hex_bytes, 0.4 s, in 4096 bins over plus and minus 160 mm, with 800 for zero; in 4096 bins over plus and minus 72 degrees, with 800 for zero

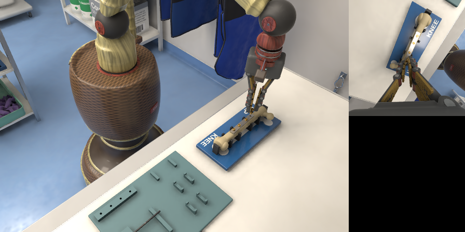R 236 628 662, -1 100 0, -94 -1 33, 7. Base. Camera 730, 0 72 70, 100 0 0

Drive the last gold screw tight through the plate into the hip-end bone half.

7F680185A81180880EFFF800800800
